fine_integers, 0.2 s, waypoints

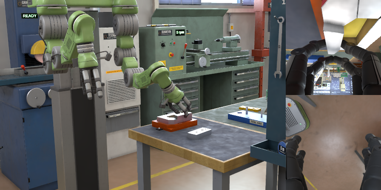R 542 -250 232, 9 6 -99, 94 -34 7, 126, tips 18 -74 147, 18 74 147, -18 74 147, -18 -74 147. L 481 251 69, -3 61 -79, -100 -4 0, 21, tips 18 19 146, 18 -18 147, -18 -4 141, -18 5 141. Base. Camera 1737 -860 476, -80 56 -19, 58 82 -3
54191,-25026,23156,25619,18007,1741,12610,1842,-7383,14668,1842,7364,14674,-1842,7364,14674,-1842,-7364,14674,48119,25063,6907,-18872,18066,6428,2104,1838,1858,14606,1842,-1846,14662,-1842,-420,14100,-1842,514,14075,0,0,0

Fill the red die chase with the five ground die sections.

54150,-25057,23175,25617,18006,1748,12610,1842,-7381,14668,1842,7362,14674,-1842,7362,14674,-1842,-7362,14674,48092,25009,6511,-18684,18157,6427,615,1825,-1710,12604,1842,2882,11446,-1842,2677,11881,-1842,-2479,11856,1,-68,2
